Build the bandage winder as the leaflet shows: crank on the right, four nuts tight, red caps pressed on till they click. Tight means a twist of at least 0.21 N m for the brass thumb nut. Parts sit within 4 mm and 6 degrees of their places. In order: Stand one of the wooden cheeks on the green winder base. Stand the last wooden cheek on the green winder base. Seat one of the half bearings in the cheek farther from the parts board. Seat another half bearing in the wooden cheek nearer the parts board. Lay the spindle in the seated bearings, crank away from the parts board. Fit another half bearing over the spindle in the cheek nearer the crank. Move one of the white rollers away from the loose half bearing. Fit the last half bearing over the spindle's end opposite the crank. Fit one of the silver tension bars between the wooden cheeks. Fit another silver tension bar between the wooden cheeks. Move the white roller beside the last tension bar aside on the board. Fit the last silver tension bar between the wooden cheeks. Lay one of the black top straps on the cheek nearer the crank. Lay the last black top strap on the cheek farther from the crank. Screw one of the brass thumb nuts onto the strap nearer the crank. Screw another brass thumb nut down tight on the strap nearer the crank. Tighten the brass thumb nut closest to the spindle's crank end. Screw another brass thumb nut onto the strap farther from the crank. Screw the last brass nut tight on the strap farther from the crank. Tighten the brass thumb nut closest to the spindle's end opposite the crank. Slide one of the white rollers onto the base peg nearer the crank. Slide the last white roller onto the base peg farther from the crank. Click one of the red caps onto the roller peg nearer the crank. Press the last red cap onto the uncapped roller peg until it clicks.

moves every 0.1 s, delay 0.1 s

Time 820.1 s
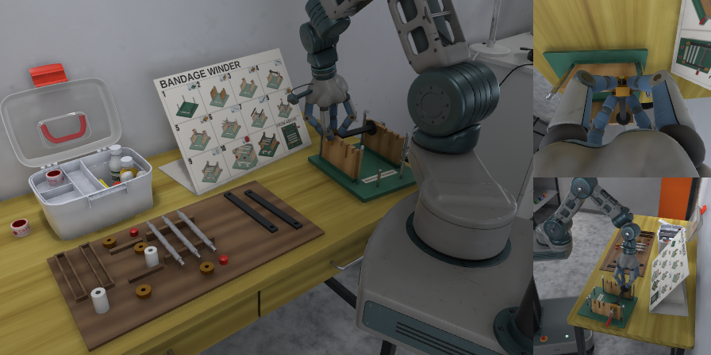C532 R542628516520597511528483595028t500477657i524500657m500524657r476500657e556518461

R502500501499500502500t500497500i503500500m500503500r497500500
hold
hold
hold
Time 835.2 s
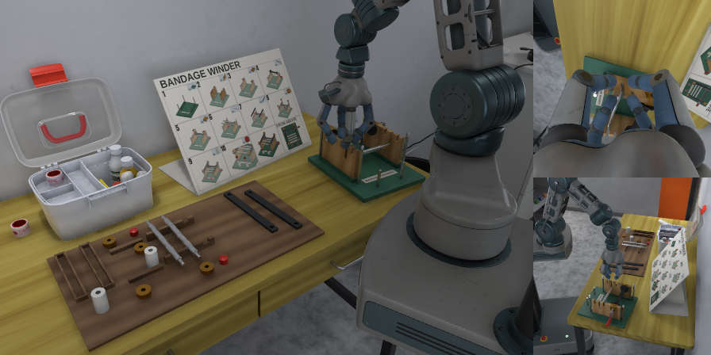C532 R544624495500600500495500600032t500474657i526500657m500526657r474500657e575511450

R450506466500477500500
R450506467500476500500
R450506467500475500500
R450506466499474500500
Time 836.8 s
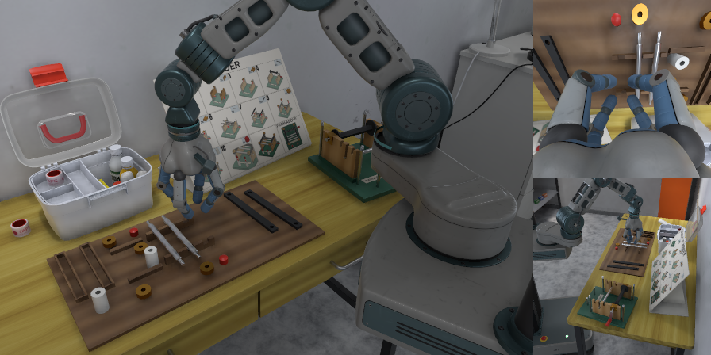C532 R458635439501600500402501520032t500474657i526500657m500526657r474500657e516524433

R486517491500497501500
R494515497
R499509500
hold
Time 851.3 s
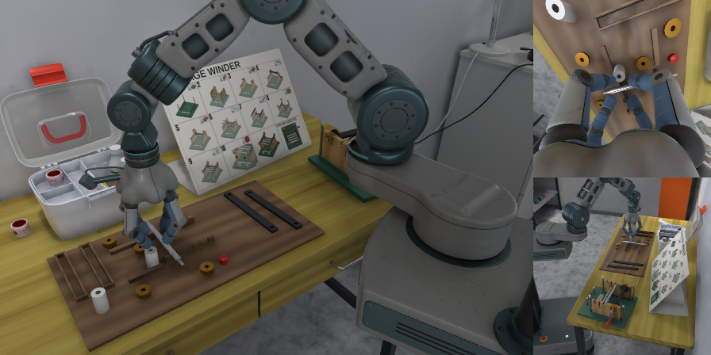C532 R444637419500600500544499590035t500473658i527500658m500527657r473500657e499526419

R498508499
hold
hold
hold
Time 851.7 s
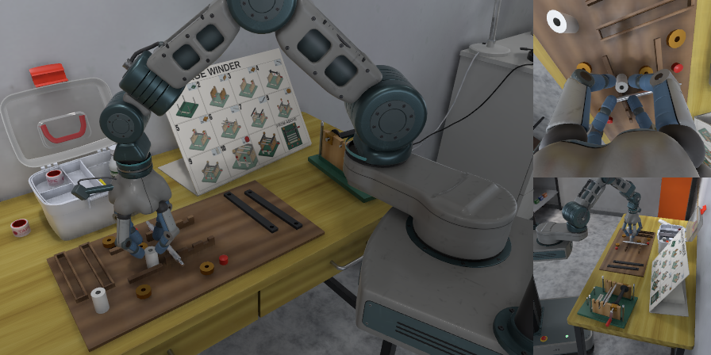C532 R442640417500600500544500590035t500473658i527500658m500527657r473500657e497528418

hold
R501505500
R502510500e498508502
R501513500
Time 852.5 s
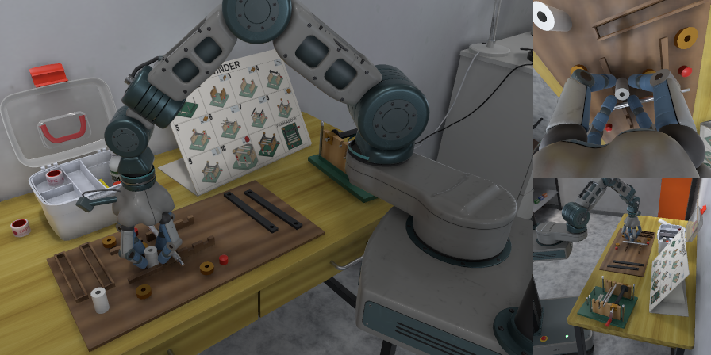C532 R442647417500600500544500590035t500473658i527500658m500527657r473500657e495532418

hold
hold
Rt500506500i495500500m500495500r504500500
hold
Rt500506500i494500500m500495500
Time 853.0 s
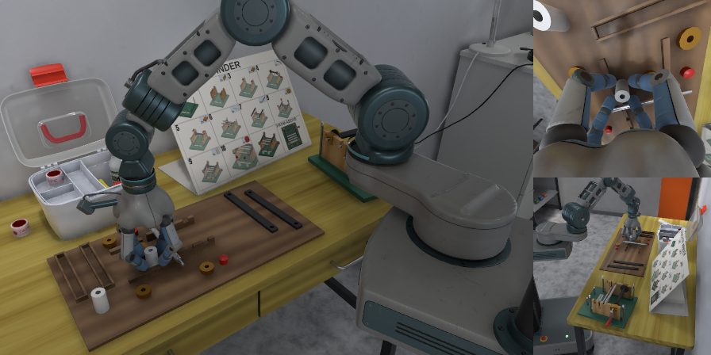C532 R442648417500600500544500590034t500474658i526500658m500527657r473500657e494533418

Rt500504500i494500500m500495500r504500501
Ri496500500m500495500r504500500
Rr505500500
Rt500504498i495500498m500496498r504500498
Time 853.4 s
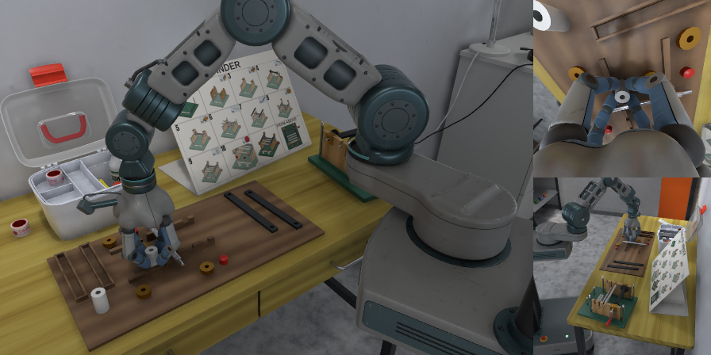C532 R442648417500600500544500590021t500481658i520500658m500521658r478500658e494533418

Rt500506497i493500496m500494496r505500497
Rt500504498i495500497m500496497r503500498
Ri496500498m500497498r502500499
Ri495500498m500495498r503500498
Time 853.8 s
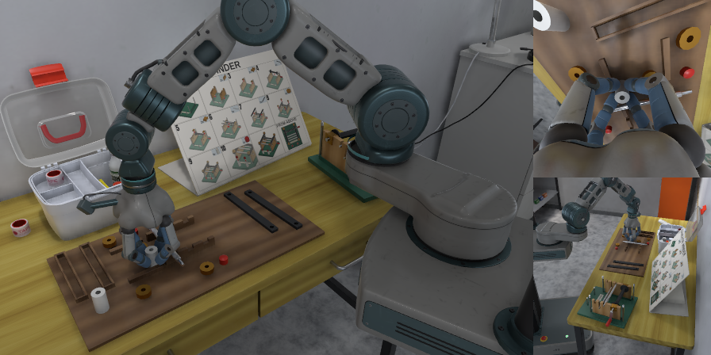C532 R442648417500600500544500590018t500482657i518500657m500519657r480500657e494533418

Rt500504499i494500498m500494498r504500498
Rt500504498i494500497r505500497
R500499500t500505498r505500498
R500494500t500504498r504500498
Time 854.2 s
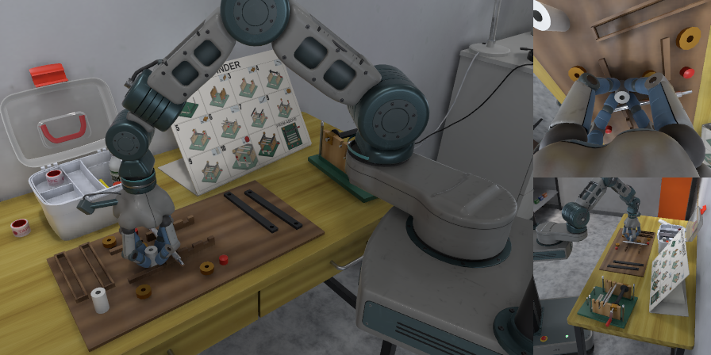C532 R442648417500600500544500590018t500482657i518500657m500519657r480500656e494533418

R500488500
R501481500
R501477502
R505477507
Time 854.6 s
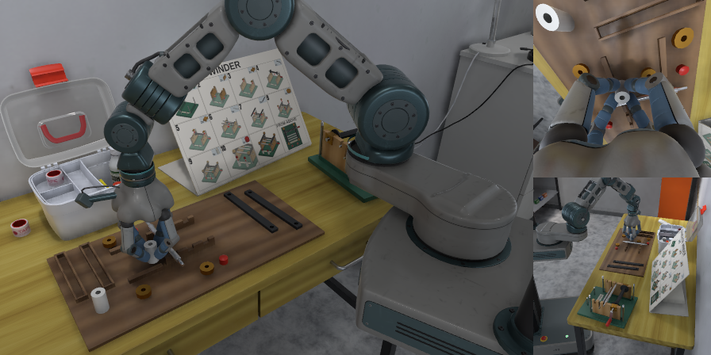C532 R442643417499600500544500590018t500482657i518500657m500519657r480500656e496530418

R511483514
R519495523499500499500
R524508530
R527514535
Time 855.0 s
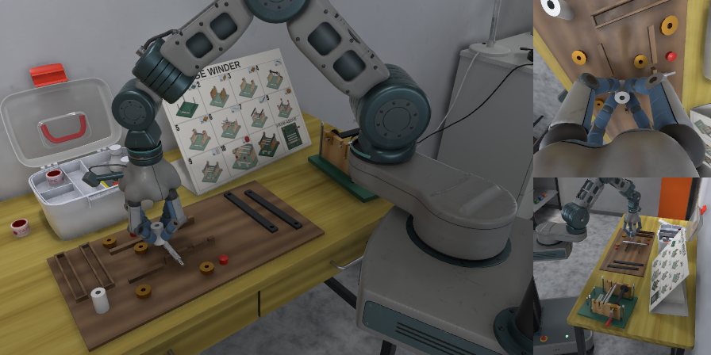C532 R447637423500600500544500590018t500482657i518500657m500519657r480500656e502525422

R528515536
R525513532
R520511525
R513510516
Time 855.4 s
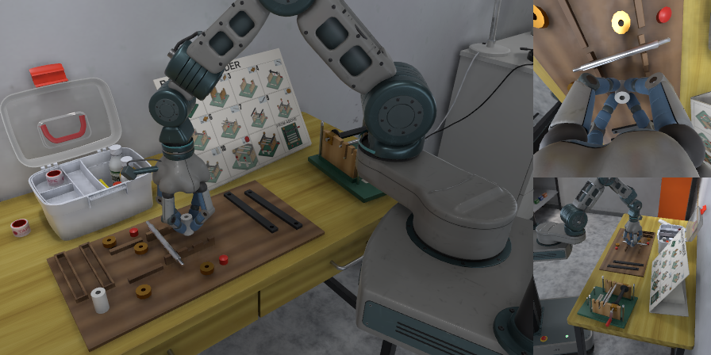C532 R458643437500600499544501590018t500482657i518500657m500519657r480500656e507525431

R507509509
R503507504
R501505501
R500504500
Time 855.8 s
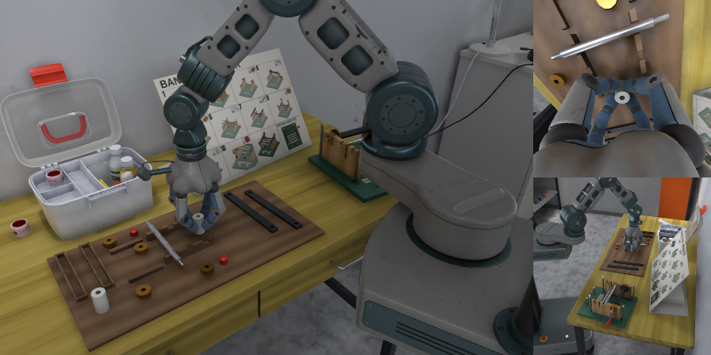C532 R462647442500600499544500590018t500482657i518500657m500519657r480500656e508526434

R500503500i494501498m500493497
R500502500
hold
hold
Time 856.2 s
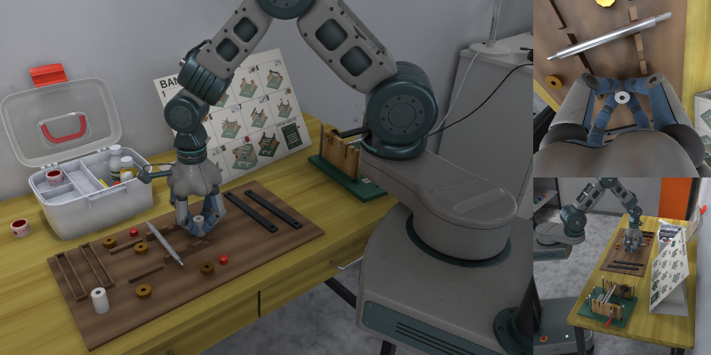C532 R462648442500600500544500590018t500482657i518500657m500519657r480500656e507527434

hold
Rt500502499i497500498m500497498r502500499
Rt500501500i500500499m500501500r500500501
Rt500498500i502500500m500502500r498500500
Rt500496500i504500500m500504500r496500500
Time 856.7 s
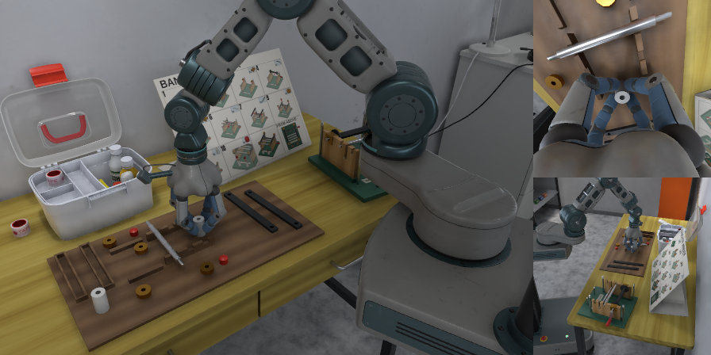C532 R462648442500600500544500590019t500482657i519500657m500520657r480500656e507527434

Rt500491500i508500500m500507500r492500500
Rm500506500r494500500
Rt500495500
Rr499500500
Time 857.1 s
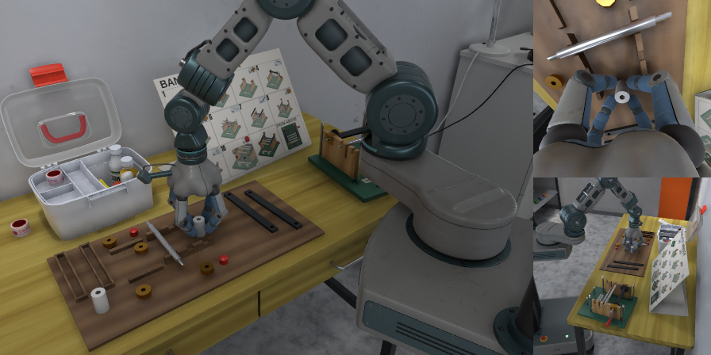C532 R462648442500600500544500590033t500474657i525500657m500526657r474500657e507527434

Rr500500501
Rr500500501
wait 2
R500491500t500502499i498500499m500498499r503500498
R500482500500498500500t500505498i493500497m500493497r508500497
R500480500500489500500t500501500i499500500m500499500r502500500
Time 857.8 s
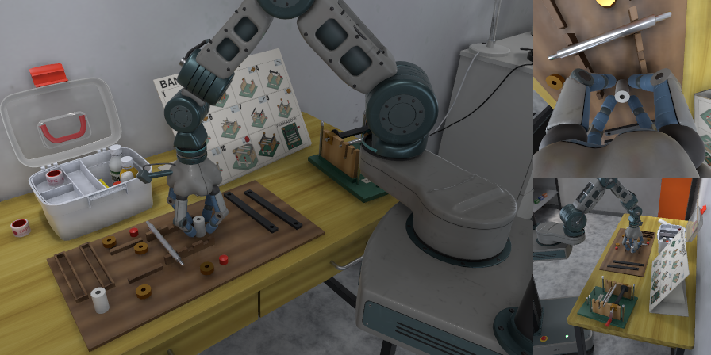C532 R462647442500600500544500590035t500473657i527500657m500527657r473500657e508526434

R499482499500477500500t500502500i496500499m500496499r505500499
R494487496500468500500t500504499i493500498m500493498r507500498e508499499
R490493493500462500500t500499500i501500500m500501500r500500501
R488497491500460500500t500498501i504500502m500504502r495500502
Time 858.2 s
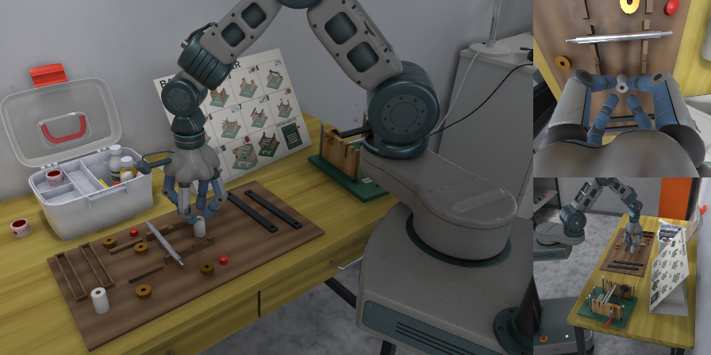C532 R462640442500600500522500597029t500476656i523500656m500523656r478500656e512523433

R487499489500460500500
R487500489500460500500
R486500490500460500500
R486500490500460500500
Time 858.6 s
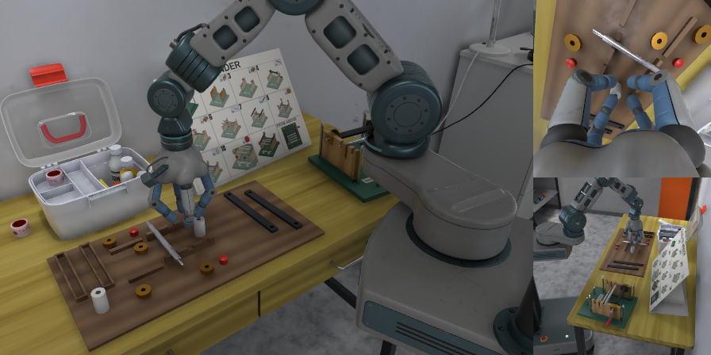C532 R456638437500600500457500590032t500474657i525500657m500525657r475500657e509525431

R487499490500460500500r499500500
R488499490500461500500
R487500491500463500500
R489502493500468500500
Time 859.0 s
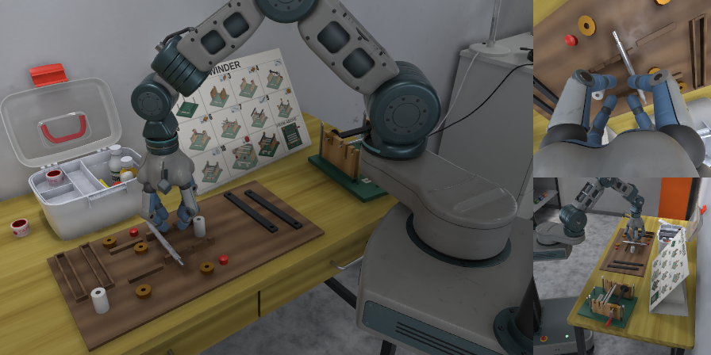C532 R451638433500600500418500557032t500474657i525500657m500526657r474500657e506527429

R492505494500475500500
R494508496500486501500
R497511497
R499507499
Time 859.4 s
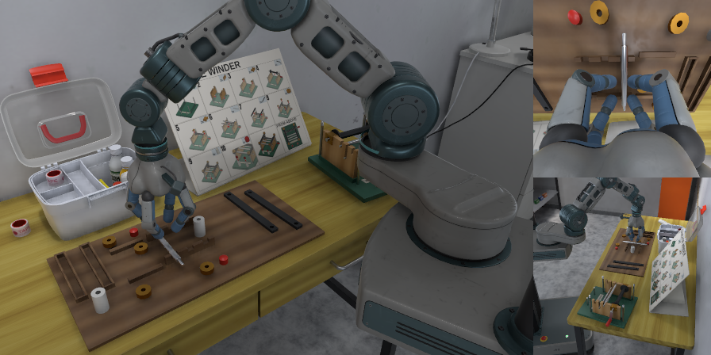C532 R446640430500600500401500516032t500474657i525500657m500526657r474500657e502530427

hold
R500500500500500500500
hold
hold
R501500497500501500500
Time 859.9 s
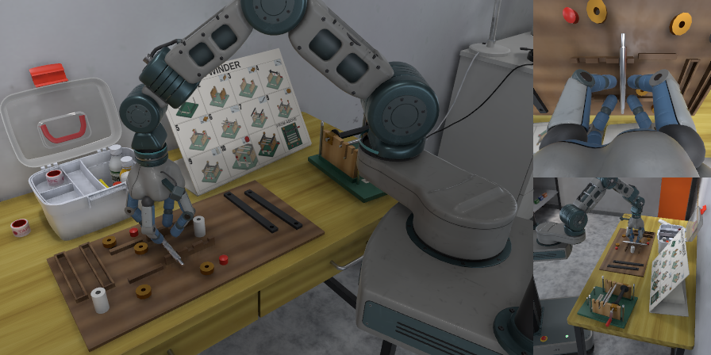C532 R446642430500600500401500516032t500474657i525500657m500526657r474500657e501531427

R503500494
hold
hold
R500500500
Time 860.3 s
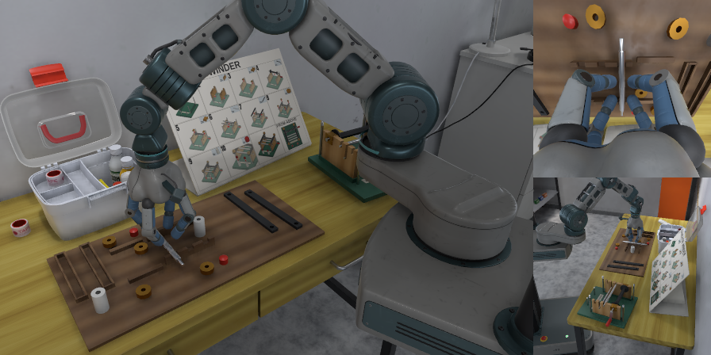C532 R446642428500600500401500516032t500474657i525500657m500526657r474500657e502531426

hold
R500501499
R500506500
R500511501
R500513501
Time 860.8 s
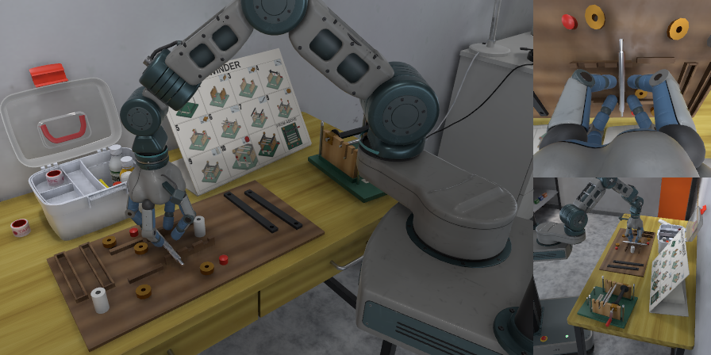C532 R446643428500600500401500516032t500474657i525500657m500526657r474500657e501531426

R500512500
R500511500
R500510500
R500506500
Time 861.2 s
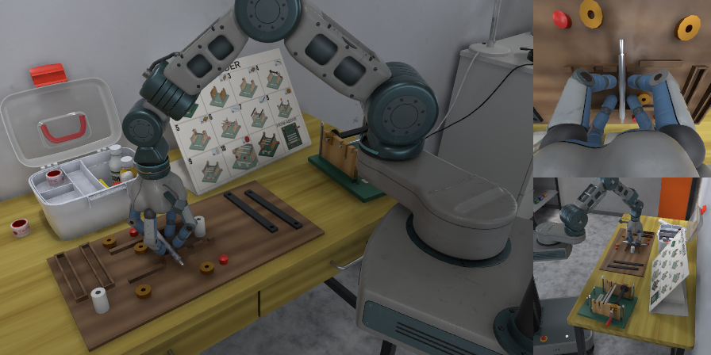C532 R447649428500600500401500516032t500474657i525500657m500526657r474500657e499534426

hold
hold
Rt500504500i496500500m500496500r505500500
hold
Rt500504500i495500500m500496500r505500500
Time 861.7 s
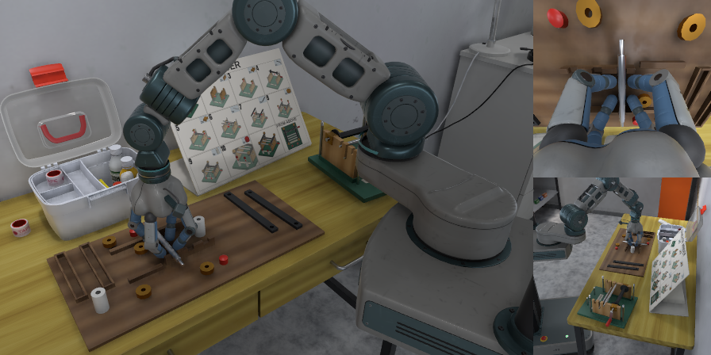C532 R446650428500600500401500516031t500475657i525500657m500525657r475500657e498535426

Rt500501500i499500500m500499500r501500500
Rt500504499i495500498m500494498r506500498
Rt500507497i490500495m500490495r510500495
Rm500490495r511500495
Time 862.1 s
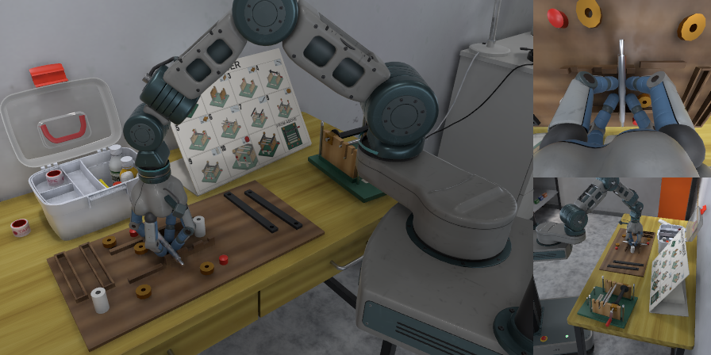C532 R447650428500600500401500516023t500479657i521500657m500521657r479500657e498535426

Rm500492496r509500496
Rm500493497
hold
hold
R500493500e505499501
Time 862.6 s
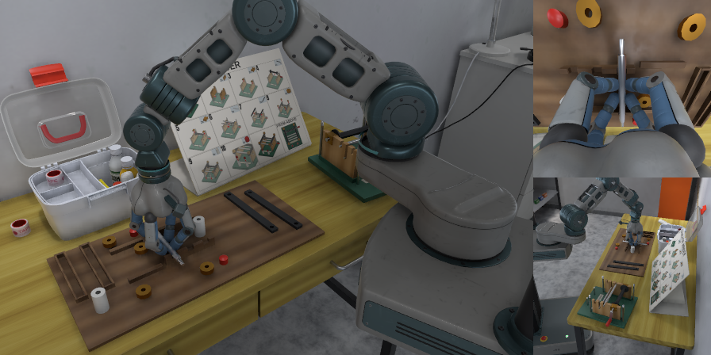C532 R446650428500600500401500516019t500481656i519500656m500519656r482500656e498535426

R500486500
R502478501500503500500
R505474503500505500500
R516479510500507500500
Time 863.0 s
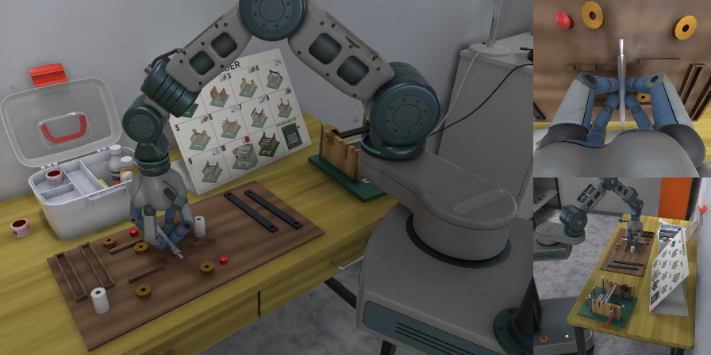C532 R447645428500600500402500518019t500481656i519500656m500519656r482500656e501532427

R529486518500510499500
R540488526500513499500
R547488530501516499500
R551488532501519499500
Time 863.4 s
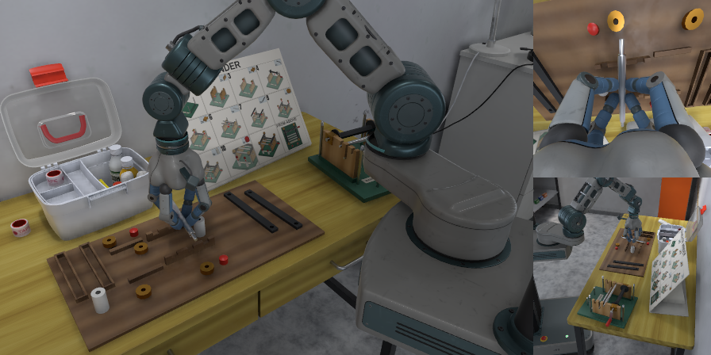C532 R458637435500600500405500532019t500481656i519500656m500519656r482500656e512524430

R552488532500520499500
R552489533500521499500
R552489533500523499500
R552488533501524499500
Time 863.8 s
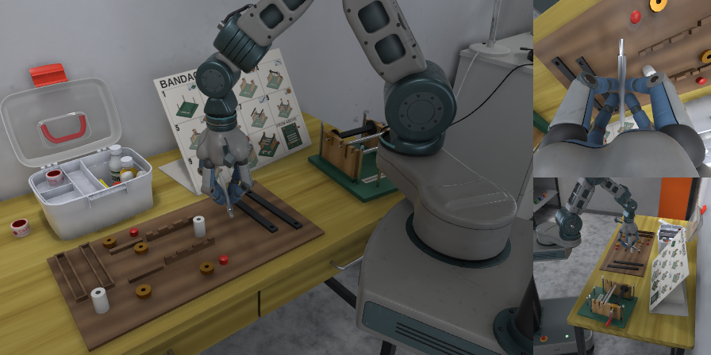C532 R480632449501600501419500558019t500481656i519500656m500519656r482500656e530516437

R552488533501524499500
R552488533501524499500
R551488533500524499500e541494508
R551488533500524499500
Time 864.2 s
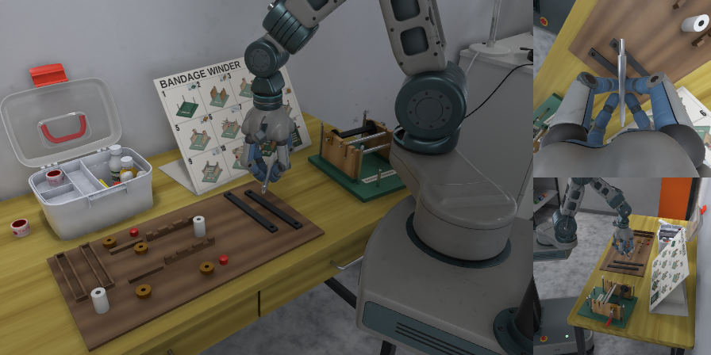C532 R503627463501600502445499583019t500481656i519500656m500519656r482500656e548511440

R553488532501524499500
R552489532501524499500
R551489533501523499500
R552488533501521499500
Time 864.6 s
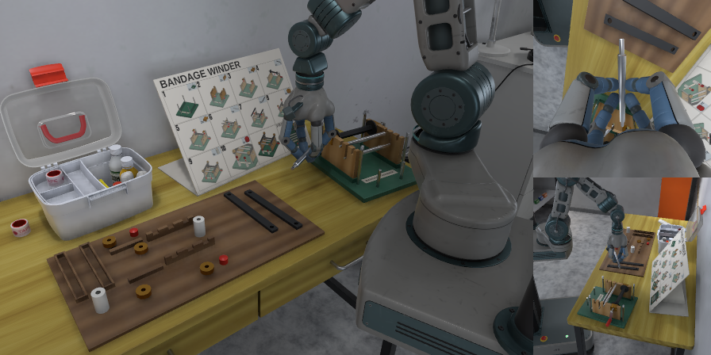C532 R525622477502600502478499597019t500481656i519500656m500519656r482500656e565509442

R552488533502520499500
R551488532501519499500
R551489532501518499500
R550494532501516499500
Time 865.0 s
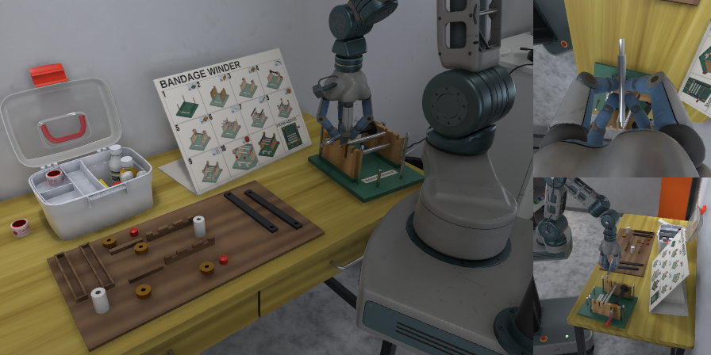C532 R548617491504600502508498600019t500481656i519500656m500519656r482500656e576508442

R547501530501513499500e518505513
R535514522501507500500e512507518
R521526513501503500500e503508520
R508526506
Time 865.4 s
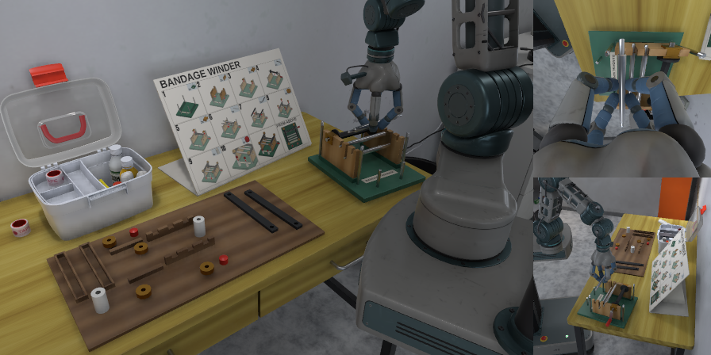C532 R567618503504600502527497596019t500481656i519500656m500519656r482500656e583510447

R502519502
R500510499
R499503499
hold
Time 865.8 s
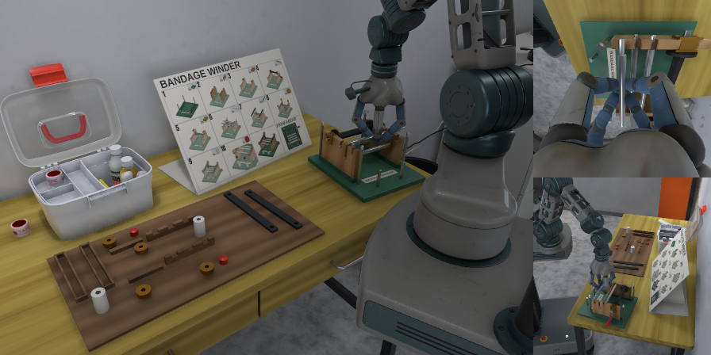C532 R570627505504600502527497596019t500481656i519500656m500519656r482500656e583512453

hold
hold
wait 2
Ri493500498
hold
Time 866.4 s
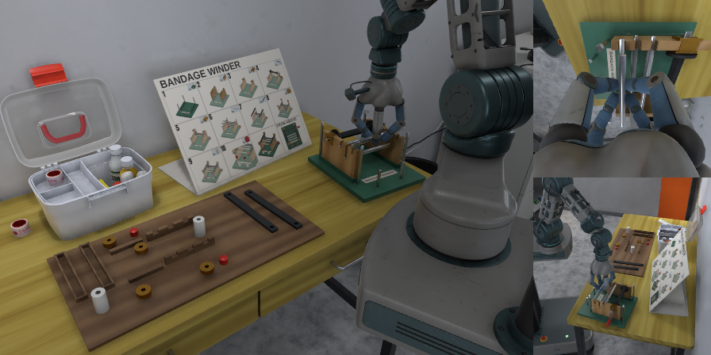C532 R570626505504600503527496596019t500481656i519500656m500519656r482500656e582512453

R500500500
R500503500
R501506500500500501500
R500506500
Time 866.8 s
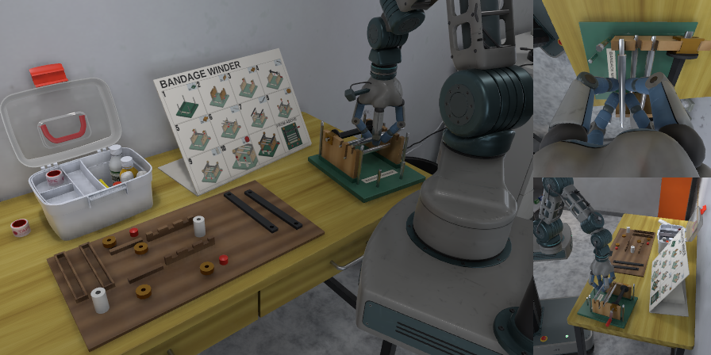C532 R570627504504600502527496596019t500481656i518500657m500519656r482500656e582512453

R500504500
R499503499
R499503499
R499502499
